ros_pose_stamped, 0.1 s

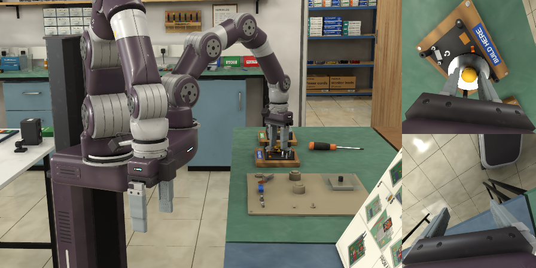R 285 -381 139, 0 0 -100, 0 100 0, 94. L 263 582 45, 0 1 -100, -90 44 0, 43. Base. Camera 770 -1222 529, -40 89 -23, 91 41 -2
right_pose: {position: {x: 0.2850, y: -0.3812, z: 0.1393}, orientation: {x: 0.000, y: -1.000, z: 0.000, w: 0.001}}
right_gripper: {position: 0.0940}
left_pose: {position: {x: 0.2628, y: 0.5817, z: 0.0453}, orientation: {x: -0.527, y: 0.850, z: 0.003, w: 0.002}}
left_gripper: {position: 0.0426}
base: {forward: 0.0000, left: 0.0000, turn_left: 0.000}

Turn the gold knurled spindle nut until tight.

right_pose: {position: {x: 0.2849, y: -0.3813, z: 0.1394}, orientation: {x: 0.000, y: -1.000, z: -0.001, w: 0.001}}
left_pose: {position: {x: 0.2625, y: 0.5822, z: 0.0459}, orientation: {x: -0.732, y: 0.681, z: 0.002, w: 0.002}}
